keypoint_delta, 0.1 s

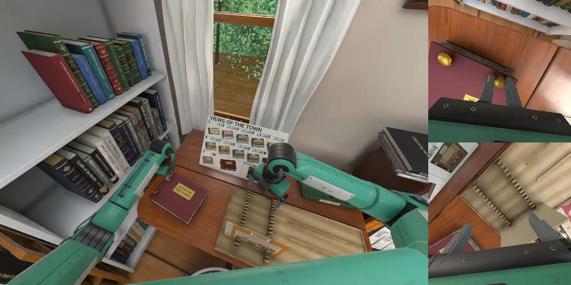R 192 554 285, 0 100 1, 62 1 -78, 110. L -219 713 460, 0 100 -1, 25 1 97, 21. Base. Head -6 45. Camera 777, 1 71 70, 100 -2 0

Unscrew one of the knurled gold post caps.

R500500500 L501501499485499480514499520 B500500500 E500501
